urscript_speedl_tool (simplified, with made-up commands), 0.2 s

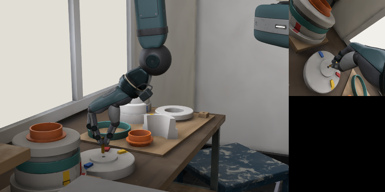R -102 324 941, -6 100 7, -99 -7 11, 0, tips 15 39 124, 22 52 126, 4 53 125. Base. Camera 404, 0 22 97, 100 0 0

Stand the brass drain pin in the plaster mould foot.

speedl(in_tool([0.001, -0.004, 0.029, -0.01, -0.04, -0.04]), a=5)
rq_move(255)
set_thumb([0.000, 0.000, 0.000])
set_index([0.000, 0.000, 0.000])
set_middle([0.000, 0.000, 0.000])
set_base([0.000, 0.000, 0.00])
